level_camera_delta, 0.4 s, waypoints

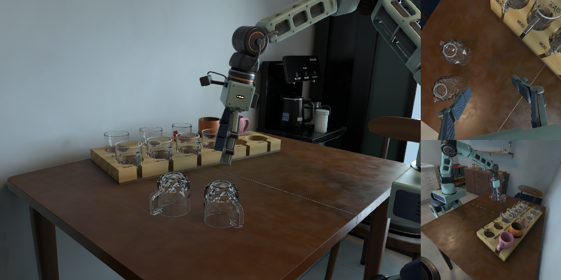R 36 262 860, -20 98 -1, -11 -1 99, 106. Camera 373, 1 26 97, 100 -2 0

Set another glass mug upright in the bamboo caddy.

R498500452502547523500
